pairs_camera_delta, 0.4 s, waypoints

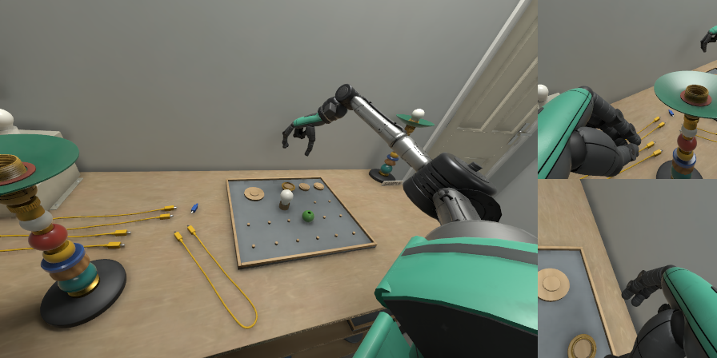R 97 -109 678, -17 82 55, -85 -41 33, 67, tips 15 6 124, 24 88 126, 6 88 126, -10 40 66, -21 39 60. L -476 -1 152, 46 61 65, -5 75 -66, 0, tips 14 -43 124, 21 -52 125, 4 -52 125, -12 -51 122, -28 -53 109. Base. Head -41 24. Camera 472, 15 -82 -55

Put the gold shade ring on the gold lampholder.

R: position x=-7 y=+108 z=+93 rotation rx=+0.0 ry=+0.6 rz=+0.7 grip=+1 thumb thumb_x=+0 thumb_y=-1 thumb_z=+0 index index_x=+0 index_y=+0 index_z=+0 middle middle_x=+0 middle_y=+0 middle_z=+0 little little_x=+0 little_y=+0 little_z=+0 | L: position x=+0 y=+0 z=+0 thumb thumb_x=+1 thumb_y=-2 thumb_z=-1 index index_x=+0 index_y=+2 index_z=-1 middle middle_x=+0 middle_y=+0 middle_z=+0 ring ring_x=+0 ring_y=-1 ring_z=+0 little little_x=+0 little_y=+0 little_z=+0 | base forward=+0 left=+0 turn_left=+0.0
